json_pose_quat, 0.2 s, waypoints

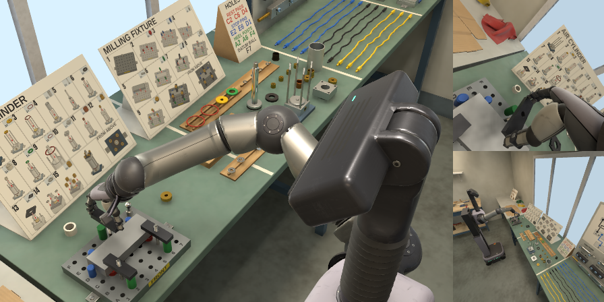R 641 -47 953, 1 -1 -100, 100 -1 1, 74, tips 14 -2 104, 20 84 105, 5 84 105, -9 36 47. Base. Camera -36 446 1819, 44 -62 -65, -82 -57 -1
{"arm": {"position": [0.641, -0.047, 0.953], "rotation": [0.008, 0.709, 0.705, -0.002], "gripper": 0.074, "thumb": [0.014, -0.002, 0.104], "index": [0.020, 0.084, 0.105], "middle": [0.005, 0.084, 0.105], "ring": [-0.009, 0.036, 0.047]}, "base": [0.000, 0.000, 0.000]}

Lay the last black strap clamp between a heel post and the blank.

{"arm": {"position": [0.640, -0.047, 0.952], "rotation": [0.019, 0.711, 0.703, -0.012], "gripper": 0.059, "thumb": [0.016, 0.035, 0.100], "index": [0.019, 0.063, 0.106], "middle": [0.005, 0.066, 0.104]}}
